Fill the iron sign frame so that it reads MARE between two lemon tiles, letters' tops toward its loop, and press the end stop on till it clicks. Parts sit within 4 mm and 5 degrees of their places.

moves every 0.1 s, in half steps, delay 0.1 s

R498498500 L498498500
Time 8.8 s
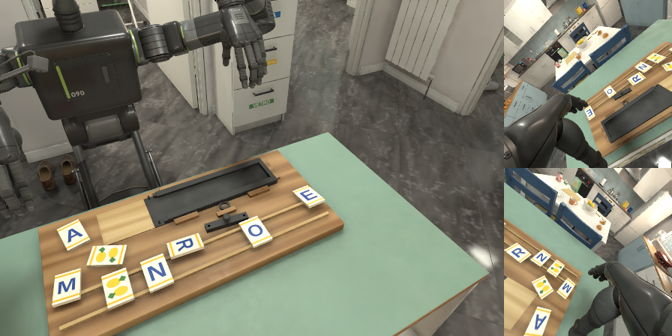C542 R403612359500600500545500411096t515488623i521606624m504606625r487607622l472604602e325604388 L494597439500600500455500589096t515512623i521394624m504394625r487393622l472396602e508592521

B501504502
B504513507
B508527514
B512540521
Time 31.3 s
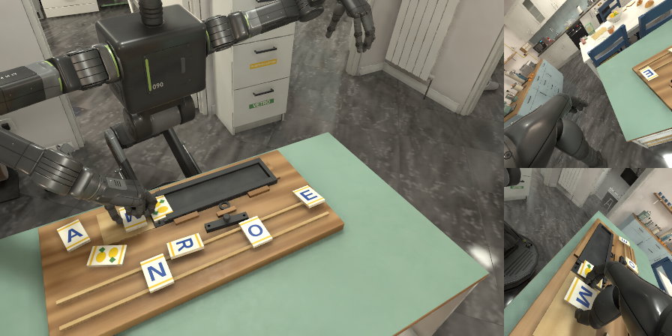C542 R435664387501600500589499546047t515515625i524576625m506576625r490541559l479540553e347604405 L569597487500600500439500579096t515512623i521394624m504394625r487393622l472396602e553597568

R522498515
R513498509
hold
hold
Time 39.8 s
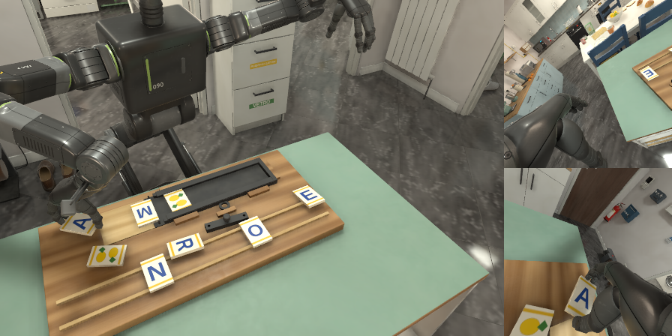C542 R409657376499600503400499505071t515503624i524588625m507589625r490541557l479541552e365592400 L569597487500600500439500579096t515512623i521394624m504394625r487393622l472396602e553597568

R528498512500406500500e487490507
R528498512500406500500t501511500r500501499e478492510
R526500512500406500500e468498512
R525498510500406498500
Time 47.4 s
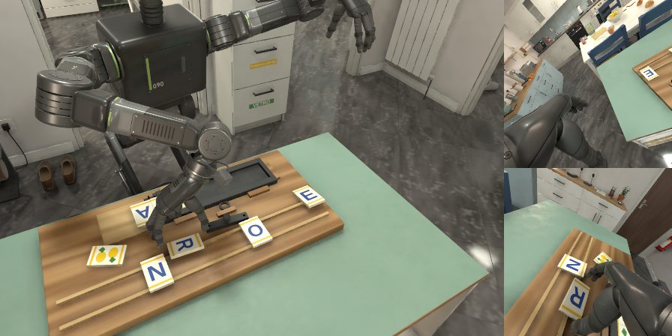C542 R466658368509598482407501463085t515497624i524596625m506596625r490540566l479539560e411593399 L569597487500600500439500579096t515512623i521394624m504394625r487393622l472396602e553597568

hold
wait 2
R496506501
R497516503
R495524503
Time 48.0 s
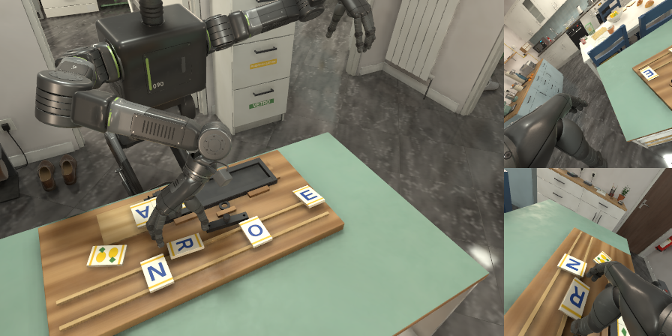C542 R466658368509598482407501463085t515497624i524596625m506596625r490540566l479539560e411593399 L569597487500600500439500579096t515512623i521394624m504394625r487393622l472396602e553597568

R497526503498500499500
R496522501
R498518499
R498510499
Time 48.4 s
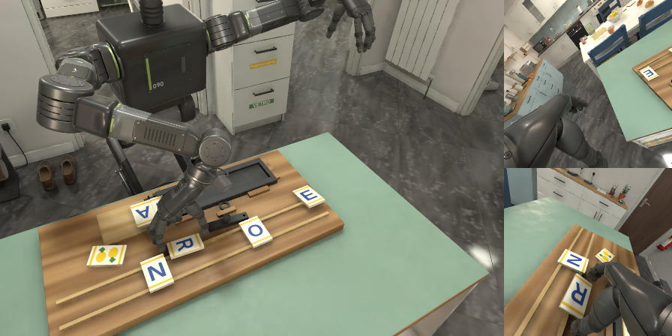C542 R466663368509598481407501463085t515497624i524596625m506596625r490540566l479539560e411596398 L569597487500600500439500579096t515512623i521394624m504394625r487393622l472396602e553597568

hold
hold
hold
hold
Rt500504501i500496501m500497501
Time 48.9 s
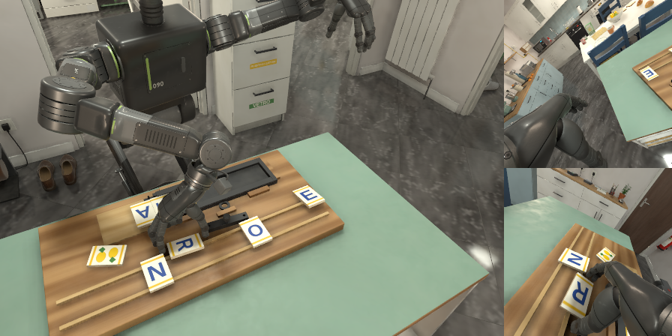C542 R466664368509598480407501463085t515497624i524596625m506596625r490540566l479539560e412596398 L569597487500600500439500579096t515512623i521394624m504394625r487393622l472396602e553597568

Rt500507500i500493500m500494500
Rt500506500i500494500
Rt500504500i500496500
Rt500501500i500499500m500494500
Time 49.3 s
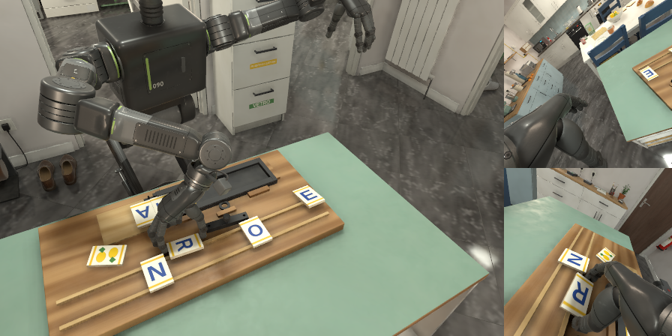C542 R466664368509598480407501463075t515502624i524590625m506594625r490540566l479539560e412596398 L569597487500600500439500579096t515512623i521394624m504394625r487393622l472396602e553597568

Rm500494501
hold
Rm500494501
hold
Rm500495500
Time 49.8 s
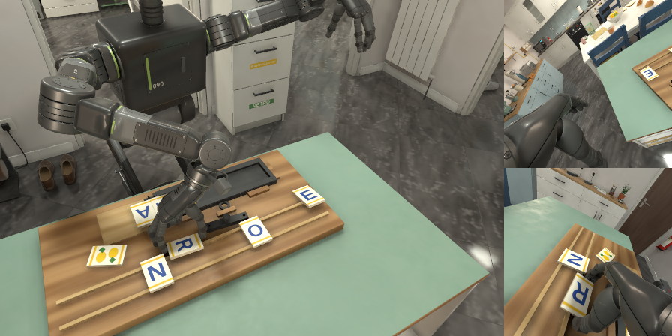C542 R466664368508598480407501463075t515502624i524590625m507593625r490540566l479539560e412596398 L569597487500600500439500579096t515512623i521394624m504394625r487393622l472396602e553597568

hold
hold
Rm500495500
hold
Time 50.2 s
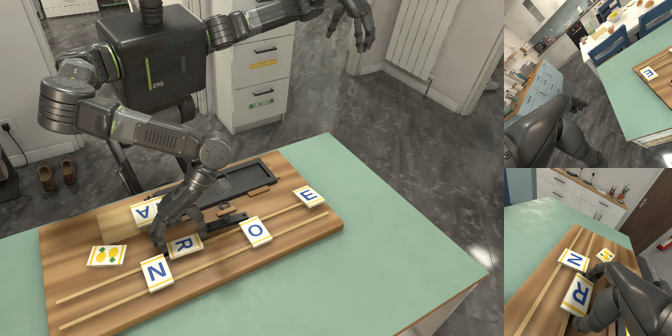C542 R466664368508598480407501463075t515502624i524590625m507592625r490540566l479539560e412596398 L569597487500600500439500579096t515512623i521394624m504394625r487393622l472396602e553597568

hold
Rm500495500
hold
hold
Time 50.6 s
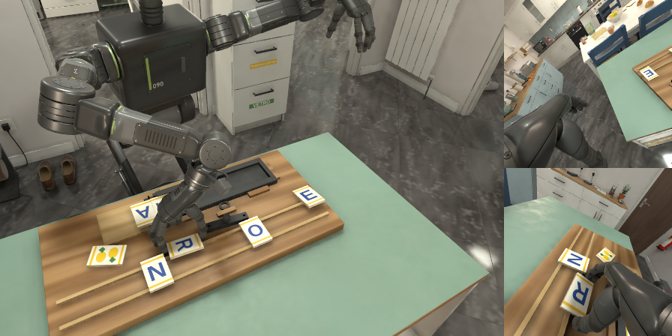C542 R466664368509598480407501463074t515502624i524590625m507591625r490540566l479539560e412596398 L569597487500600500439500579096t515512623i521394624m504394625r487393622l472396602e553597568

Rm499495500
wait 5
Rt500505501i500497501m500498501l500500499
Rt501510501i500495501m500495501r500500498l500500498
Rt501510500i500494500r500500497l501500497
R500492500m499494500
R498480500502502500500r500500497l501501497
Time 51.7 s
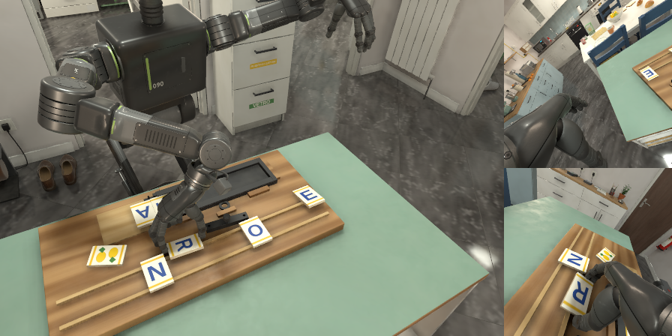C542 R466664368509598480407501463071t515504624i524590625m507591625r491540563l479539557e412596398 L569597488500600500439500579096t515512623i521394624m504394625r487393622l472396602e553597568

R489460505502512500500r500500497e495476505
R474444512504528501500m500496500l500500498e497458511
R452450522509554502500r499500497l500500498e496462509
R433464529513578501500e491470506 Le499498502
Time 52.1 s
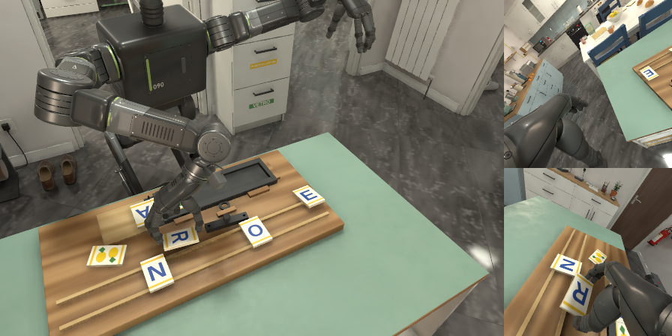C542 R462655370505598482402501480071t515503624i524589625m506590625r490540560l479539554e411590400 L569597487500600500439500579096t515512623i521394624m504394625r487393622l472396602e553597568

R421486531515592501500r500501497l500501498e472492496
R417494532516594500500e454508487
R415498533518596498500e432514481
R415500533517594494500t500510500r499501499l500501499e413514482 Le500500500
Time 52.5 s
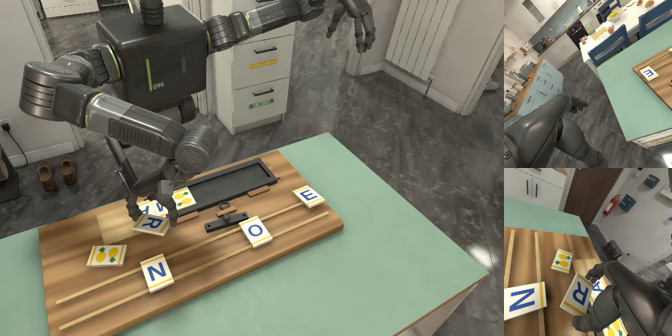C542 R446654377497600492408501540071t515503624i524589625m506590625r491541557l479540552e402589398 L569597487500600500439500579096t515512623i521394624m504394625r487393622l472396602e553596568

R417504532515592492500e400512487
R425512530513582493500
R444516524509564494500r500501499l500501499
R459526518505544495500
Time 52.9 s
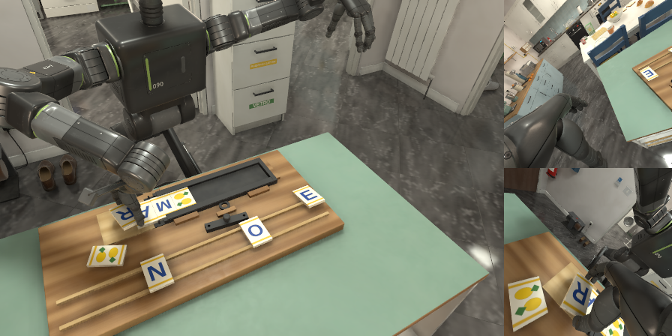C542 R433656383500600501443499582071t515504624i524589625m506590625r490542557l478542552e384592396 L569597487500600500439500579096t515512623i521394624m504394625r487393622l472396602e553596569

R476526510503524497500
R487522505501512498500e478522495
R495514503502506500500
R496510501
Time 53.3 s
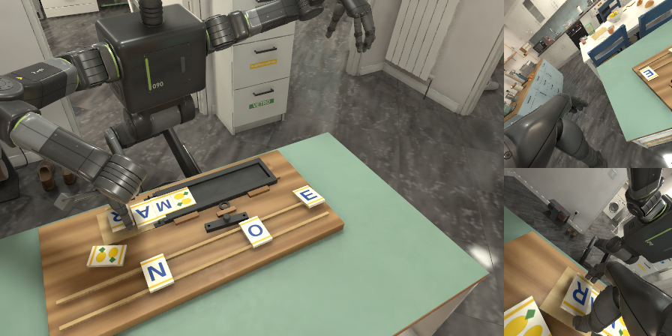C542 R430661384502600502453499588071t515504624i524589625m506590625r490542556l478542551e378596396 L569597487500600500439500579096t515512623i521394624m504394625r487393622l472396602e553597568

hold
hold
R499498502
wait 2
R500506502500502498500
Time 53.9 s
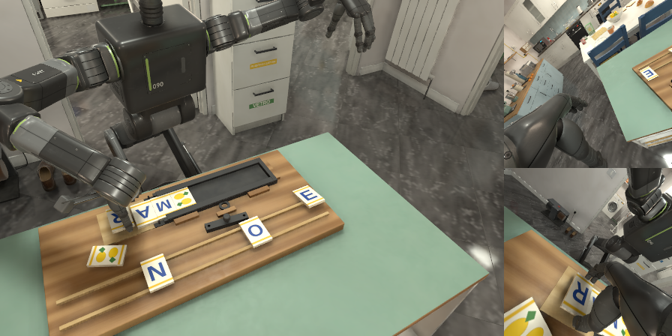C542 R429661384502600502454499589071t515504624i524589625m506590625r490542556l478542551e378596396 L569597487500600500439500579096t515512623i521394624m504394625r487393622l472396602e553597568

R503514503
R513514509
R524508515
R536502520
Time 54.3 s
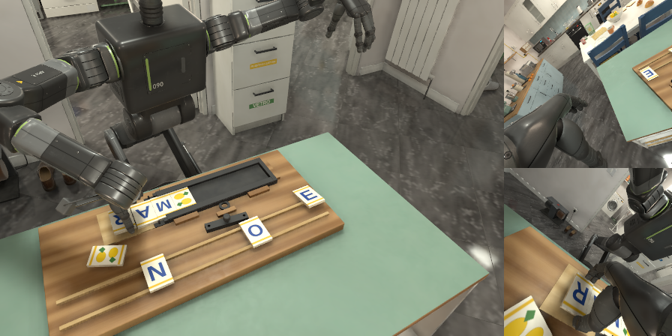C542 R431664385502600502455499589071t515504624i524589625m506590625r490542556l478542551e379597395 L569597487500600500439500579096t515512623i521394624m504394625r487393622l472396602e553597568

R538500522
R533498519
R524498513
R512498507
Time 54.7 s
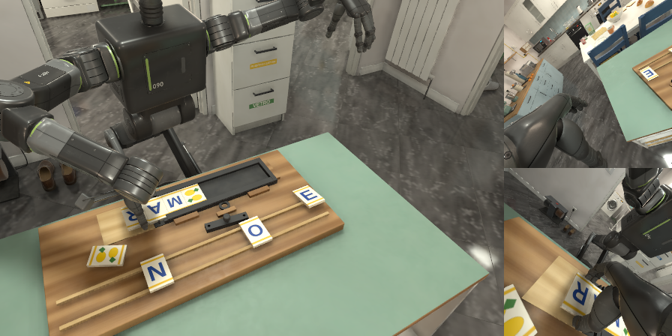C542 R438664389502600502454499589071t515504624i524589625m507590625r490542556l478542551e384597395 L569597487500600500439500579096t515512623i521394624m504394625r487393622l472396602e553597568

hold
R499498502
hold
hold
Rt500505500i499497500m500498499
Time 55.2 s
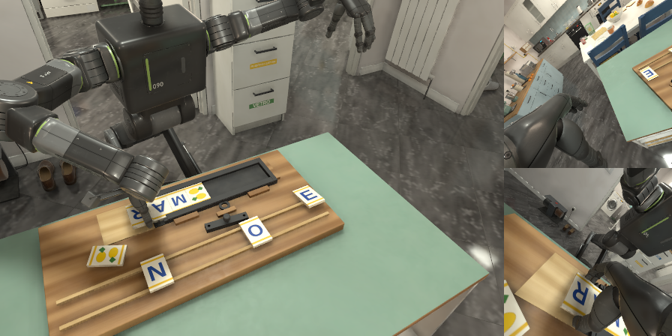C542 R439664389502600502455499589071t515504624i524589625m507590625r490542556l478542551e385597395 L569597487500600500439500579096t515512623i521394624m504394625r487393622l472396602e553597568

Rt499500500i500499500m500499500
R500498502t500499500i500501500m500501500
Rt500499500i500502500m500502500
Rt500498500i500503500m500503500
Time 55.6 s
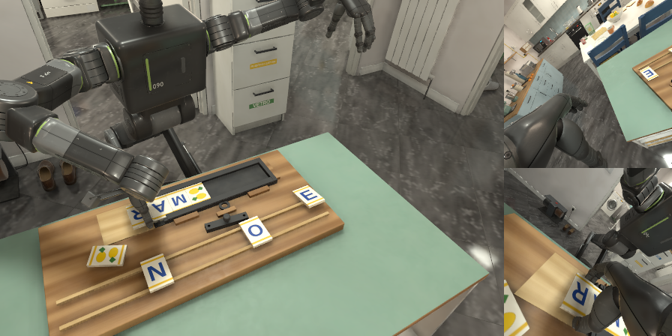C542 R440664390502600502455499589074t515502624i524591625m507591625r490542556l478542551e385597395 L569597487500600500439500579096t515512623i521394624m504394625r487393622l472396602e553597568

Rt500497500i500503500m500503500
Rt500495500i500505500m500505500r500500503l501498502
Rr500499504l500499503
Rt500498500r500497505l501498505
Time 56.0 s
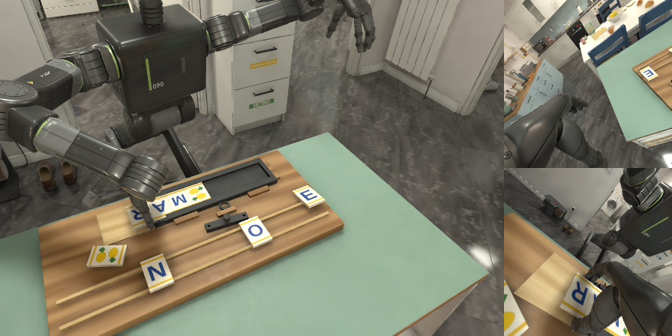C542 R440664390502600502455499589084t515497624i524596625m507596625r490542559l478541553e385597395 L569597487500600500439500579096t515512623i521394624m504394625r487393622l472396602e553597568

Rr500499506l500499504
hold
Rr500501503l500500502
R498494500r500500502
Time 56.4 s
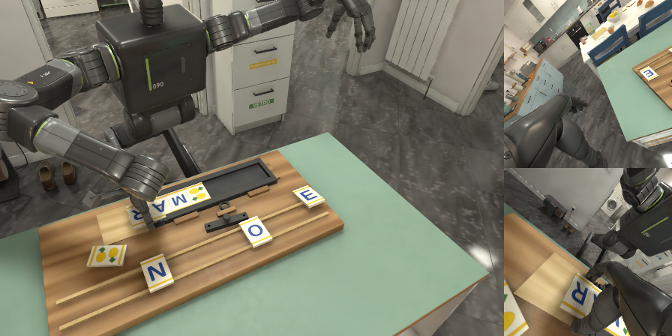C542 R440664390502600502455499589085t515497624i524596625m507597625r490540564l478540557e385597395 L569597487500600500439500579096t515512623i521394624m504394625r487393622l472396602e553597568

R498484500l500500502
R504468501500504500500r500500501
R517452504500508500500
R543450508500518498500
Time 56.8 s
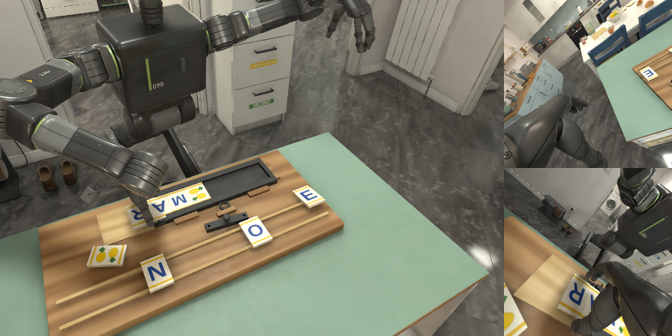C542 R441659390502600502457499590085t515497624i524596625m507597625r490540566l478540559e385595395 L569597487500600500439500579096t515512623i521394624m504394625r487393622l472396602e553597568

R573460513501532496500l501499501e542484502
R596476516501544496500e554490503
R609488517501550496500e559498504
R613496518501552494500e559500504
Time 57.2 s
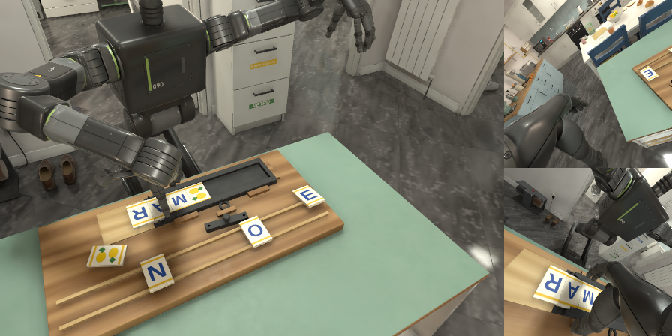C542 R458653392505600502481499598085t515497624i524596625m507597625r490540566l479539560e395593396 L569597487500600500439500579096t515512623i521394624m504394625r487393622l472396602e553597568

R611498518501550494500e555502507
R611500518501550494500
R611498518498550492500
R613500518498552492500
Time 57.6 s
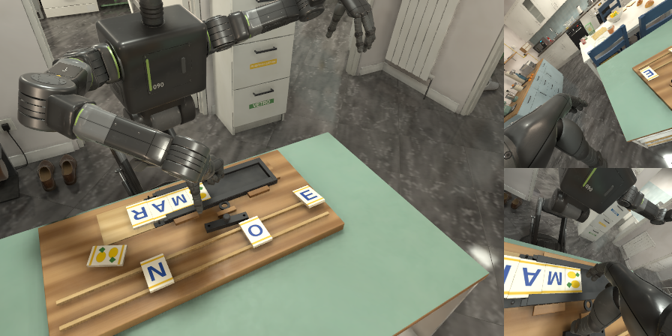C542 R481653396508600499515499599085t515497624i524596625m507597625r490540566l479539560e406594397 L569597487500600500439500579096t515512623i521394624m504394625r487393622l472396602e553597568

R614498520498552492500
R614498520499552494500
R614500520497552495500
R613500518497552495500
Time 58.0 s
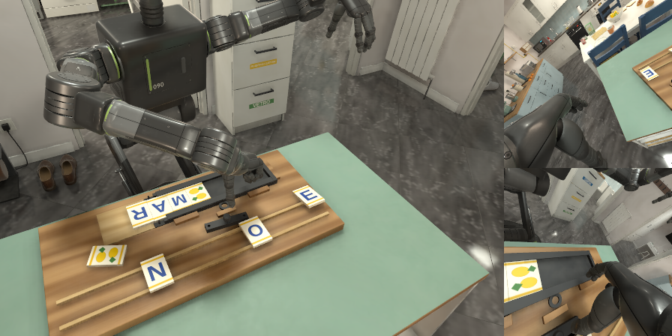C542 R504653399510599495548500588085t515497624i524596625m507597625r490540566l479539560e418594401 L569597487500600500439500579096t515512623i521394624m504394625r487393622l472396602e553597568

R613500518496552493500
R613500518496552493500
R614500520494552493500
R603502516495546495500
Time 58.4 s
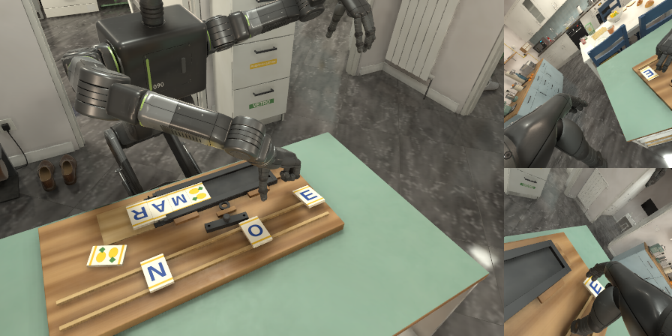C542 R526653402510599489575499566085t515497624i524596625m507597625r490540566l479539560e431593408 L569597487500600500439500579096t515512623i521394624m504394625r487393622l472396602e553597568

R586506514495538495500
R560510510495528497500
R536512506497518497500
R519510502498512499500e519518510
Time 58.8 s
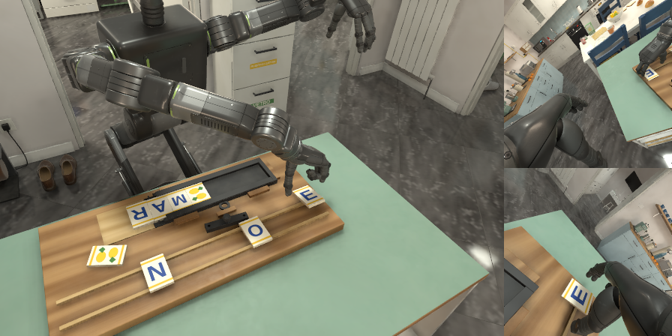C542 R540655405509598485587499550085t515497624i524596625m507597625r490540566l479539560e441594415 L569597488500600500439500579096t515512623i521394624m504394625r487393622l472396602e553597568

R508510500
R504506501
hold
hold
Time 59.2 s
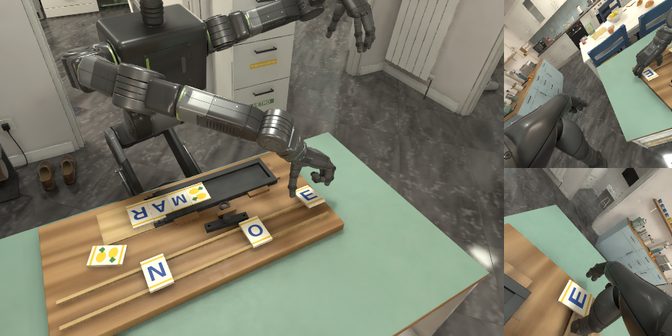C542 R541657405509598484588500547085t515497624i524596625m507597625r490540566l479539560e443596416 L569597487500600500439500579096t515512623i521394624m504394625r487393622l472396602e553596568

hold
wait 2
R496496501
R494496501
hold
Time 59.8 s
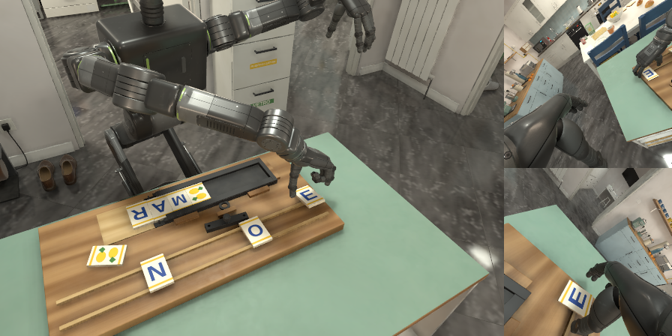C542 R541657405509598484588500548085t515497624i524596625m507597625r490540566l479539560e442596415 L569597487500600500439500579096t515512623i521394624m504394625r487393622l472396602e553596568

R496498501500502500500
hold
hold
hold
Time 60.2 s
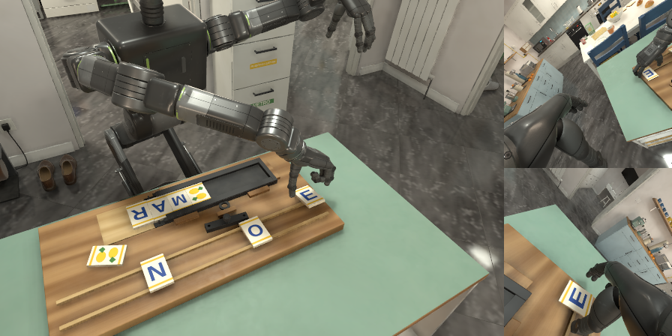C542 R541657405509598484588500547085t515497624i524596625m507597625r490540566l479539560e442596415 L569597487500600500439500579096t515512623i521394624m504394625r487393622l472396602e553596568

R496500499t500508500i500493500m500494500
R496502499500500498500t500513500i500488500m500489500
R496506499t500509500i500493500m500492500
R496508501t500506500i500497500m500497500r500500499l500500499
R498508500i500497500m500498500r500500501l500501500
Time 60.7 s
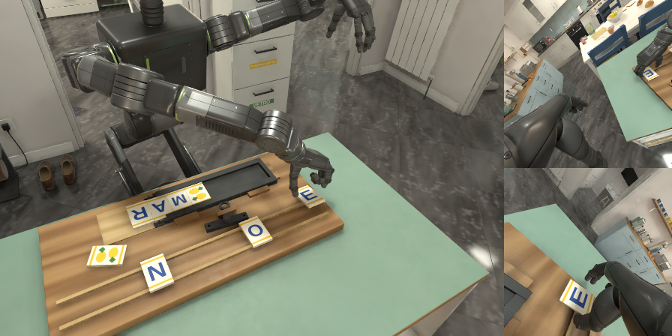C542 R541658405509598484588499547065t515508624i524587625m507588625r490540566l479539560e442596415 L569597487500600500439500579096t515512623i521394624m504394625r487393622l472396602e553596568

R498508500i500498500m500499500r500500501
R498506500t500507500i500496500m500496500r500500499l500500499
R496508499t500501500i500499500m500499500r500500499l500499500
R496508499500502498500m500498500
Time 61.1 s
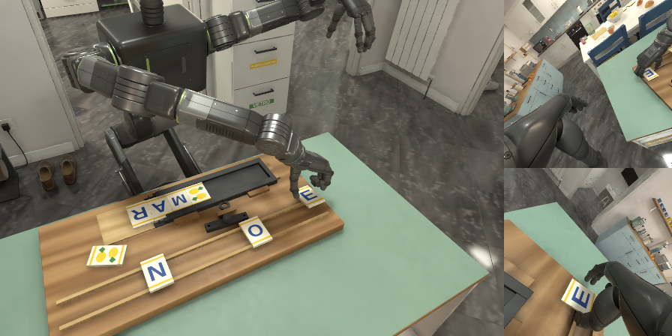C542 R541660405509598484588499547057t515512624i524583625m507585625r490540565l479539559e442597415 L569597487500600500439500579096t515512623i521394624m504394625r487393622l472396602e553596568

R498510499r500500501l500500501
R498512499
R500514498
R498510500
